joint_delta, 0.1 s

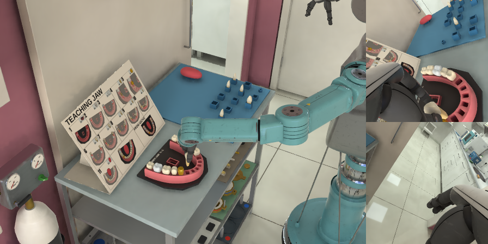R joints 67 74 -28 137 73 -104 61, 400 -330 272, 0 0 -100, 98 -20 0, 96, tips 15 -12 123, 21 106 124, 4 106 125. L joints 106 81 -109 54 133 -71 -76, 441 610 127, 0 0 -100, -77 64 0, 8, tips 15 -29 125, 16 -60 126, 6 -44 66. Torso joints 304. Base. Camera -174 1494 1133, 45 -63 -63, -81 -59 1

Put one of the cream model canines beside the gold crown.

L498496499497499500502492t501493498i501506498m500500500 B500500500
